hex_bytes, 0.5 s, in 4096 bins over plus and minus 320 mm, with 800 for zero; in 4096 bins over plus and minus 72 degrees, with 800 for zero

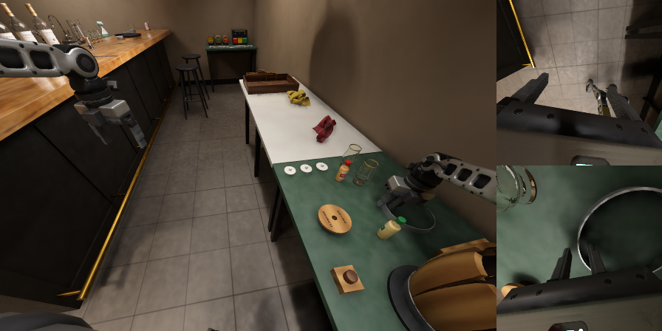R 507 523 340, -14 99 4, 96 14 -26, 30. L -376 293 414, 0 100 0, 99 0 -16, 110. Base. Camera 545, 0 69 72, 100 0 0

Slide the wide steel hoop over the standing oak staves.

8018028018018007F6FFA800800800800800800000800800800
